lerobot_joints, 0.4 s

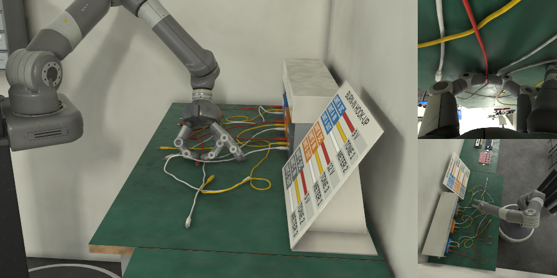R joints -36 54 -62 117 16 50 -11, 457 -219 7, -23 -39 -89, 76 -64 9, 4, tips 0 -16 158, 30 120 161, 0 11 160, -30 120 161. Torso joints 677. Base. Camera -120 -1391 560, 43 83 -35, 89 -46 0
{"j1.pos": -36.0, "j2.pos": 53.9, "j3.pos": -62.2, "j4.pos": 117.0, "j5.pos": 15.8, "j6.pos": 50.2, "j7.pos": -10.9, "grip.pos": 2, "thumb_x.pos": 0.0, "thumb_y.pos": -16.4, "thumb_z.pos": 157.9, "index_x.pos": 30.3, "index_y.pos": 120.3, "index_z.pos": 160.6, "middle_x.pos": 0.0, "middle_y.pos": 10.6, "middle_z.pos": 160.3, "ring_x.pos": -30.3, "ring_y.pos": 119.6, "ring_z.pos": 161.3, "t1.pos": 677.2, "forward.pos": 0.0, "left.pos": 0.0, "turn_left.pos": 0.0}

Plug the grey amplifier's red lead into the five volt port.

{"j1.pos": -36.6, "j2.pos": 53.6, "j3.pos": -62.7, "j4.pos": 116.8, "j5.pos": 15.2, "j6.pos": 50.9, "j7.pos": -10.7, "grip.pos": 0, "thumb_x.pos": 0.0, "thumb_y.pos": 0.1, "thumb_z.pos": 147.3, "index_x.pos": 30.3, "index_y.pos": 110.2, "index_z.pos": 168.1, "middle_x.pos": 0.0, "middle_y.pos": -14.8, "middle_z.pos": 141.9, "ring_x.pos": -30.3, "ring_y.pos": 107.0, "ring_z.pos": 170.5, "t1.pos": 677.1, "forward.pos": -0.2, "left.pos": 0.0, "turn_left.pos": 0.0}
